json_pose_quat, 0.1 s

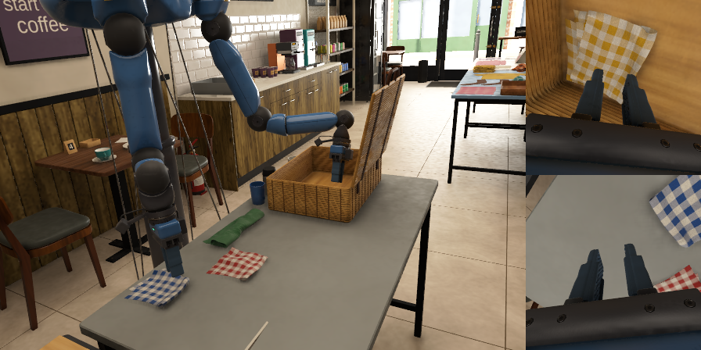R 378 -468 937, 13 -5 -99, -85 50 -14, 29. L 501 292 897, 0 -38 -93, 0 93 -38, 26. Base. Camera 996 -1052 1451, -49 80 -34, 87 49 -7
{"right": {"position": [0.378, -0.468, 0.937], "rotation": [0.047, -0.496, 0.866, -0.054], "gripper": 0.029}, "left": {"position": [0.501, 0.292, 0.897], "rotation": [0.000, -0.001, 0.982, -0.191], "gripper": 0.026}, "base": [0.000, 0.000, 0.000]}

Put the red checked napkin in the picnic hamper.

{"right": {"position": [0.379, -0.467, 0.937]}, "left": {"position": [0.502, 0.292, 0.897]}}
